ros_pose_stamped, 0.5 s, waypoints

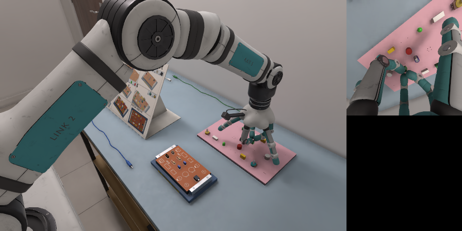R 719 -40 854, 0 0 -100, 100 1 0, 7, tips 0 -11 132, 107 -35 134, 7 9 133, -8 10 133, -106 -34 135. Base. Camera 195 -317 1403, 47 64 -61, 77 -63 -7
pose: {position: {x: 0.7188, y: -0.0396, z: 0.8545}, orientation: {x: 0.702, y: 0.712, z: -0.001, w: 0.000}}
gripper: {position: 0.0071}
thumb: {thumb_x: 0.0000, thumb_y: -0.0109, thumb_z: 0.1325}
index: {index_x: 0.1071, index_y: -0.0349, index_z: 0.1341}
middle: {middle_x: 0.0067, middle_y: 0.0091, middle_z: 0.1325}
ring: {ring_x: -0.0075, ring_y: 0.0099, ring_z: 0.1327}
little: {little_x: -0.1063, little_y: -0.0344, little_z: 0.1348}
base: {forward: 0.0000, left: 0.0000, turn_left: 0.000}

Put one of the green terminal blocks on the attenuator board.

pose: {position: {x: 0.6600, y: 0.0080, z: 0.8752}, orientation: {x: 0.702, y: 0.712, z: -0.002, w: -0.001}}
gripper: {position: 0.0047}
thumb: {thumb_x: 0.0000, thumb_y: -0.0102, thumb_z: 0.1320}
index: {index_x: 0.1062, index_y: -0.0347, index_z: 0.1349}
middle: {middle_x: 0.0052, middle_y: 0.0080, middle_z: 0.1310}
ring: {ring_x: -0.0066, ring_y: 0.0091, ring_z: 0.1319}
little: {little_x: -0.1062, little_y: -0.0343, little_z: 0.1349}
